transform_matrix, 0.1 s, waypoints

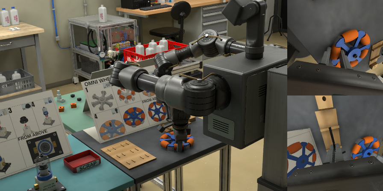R 574 -71 898, -25 3 -97, -97 0 25, 5. L 373 68 863, 28 -20 -94, 77 -54 34, 29. Base. Camera -805 1187 1697, 73 -58 -34, -64 -77 -5
right matrix: -0.005 -0.968 -0.252 0.574 -0.999 -0.003 0.034 -0.071 -0.034 0.252 -0.967 0.898; gripper: 0.005
left matrix: 0.579 0.766 0.280 0.373 0.815 -0.544 -0.199 0.068 0.000 0.344 -0.939 0.863; gripper: 0.029
base: 0.000 0.000 0.000

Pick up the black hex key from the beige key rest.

right matrix: 0.122 -0.969 -0.214 0.567 -0.983 -0.148 0.112 -0.066 -0.140 0.197 -0.970 0.908; gripper: 0.000
left matrix: 0.579 0.766 0.281 0.373 0.816 -0.543 -0.200 0.067 0.000 0.345 -0.939 0.864; gripper: 0.015
